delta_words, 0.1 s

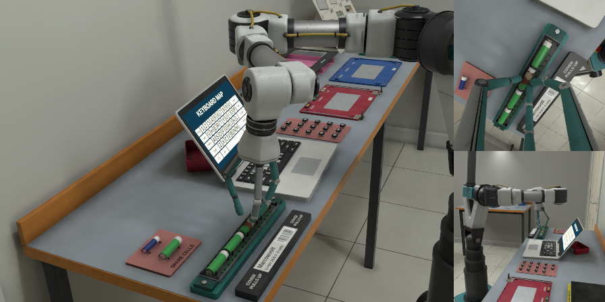R 22 639 996, -11 99 6, 88 12 -45, 17, tips 0 -27 200, 8 5 199, -8 4 200. Base. Camera 697, -2 44 90, 100 5 0

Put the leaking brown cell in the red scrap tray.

R down 16 tipaway 0 close 1t500500500i500500500m500500499 B500500500
